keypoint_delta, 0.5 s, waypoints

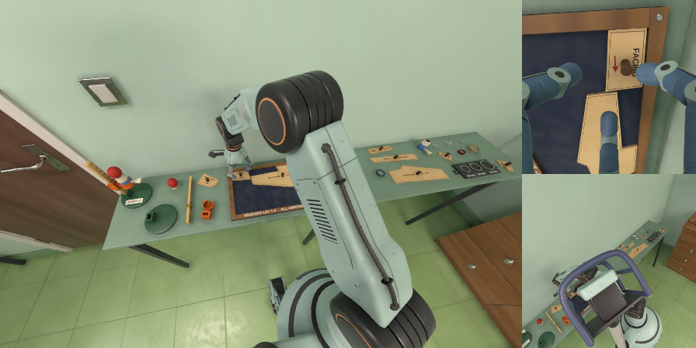R -102 626 460, 0 100 0, 39 0 92, 54, tips 0 -35 147, 30 18 147, -30 17 147. Base. Camera 713, 0 82 57, 100 0 0

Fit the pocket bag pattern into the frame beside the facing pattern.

R309500481493501509504500493t500500500i500500500m500500500
